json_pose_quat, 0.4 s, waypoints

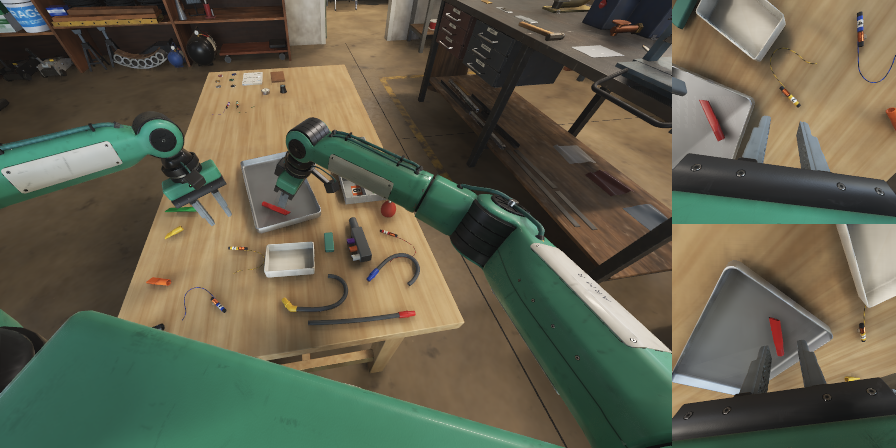R 581 271 820, 5 39 -92, -99 10 -1, 32. L 463 394 845, -2 -23 -97, -72 67 -14, 32. Base. Head 14 50. Camera 129 22 1313, 62 15 -77, 24 -97 0
{"right": {"position": [0.581, 0.271, 0.820], "rotation": [0.153, -0.658, 0.726, 0.131], "gripper": 0.032}, "left": {"position": [0.463, 0.394, 0.845], "rotation": [0.056, 0.391, -0.913, 0.101], "gripper": 0.032}, "base": [0.000, 0.000, 0.000], "head": [0.247, 0.875]}

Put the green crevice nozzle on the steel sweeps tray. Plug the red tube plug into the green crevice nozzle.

{"right": {"position": [0.500, 0.145, 0.851], "rotation": [0.031, -0.735, 0.678, 0.006]}, "left": {"position": [0.488, 0.504, 0.844], "rotation": [0.111, 0.571, -0.802, 0.133]}}
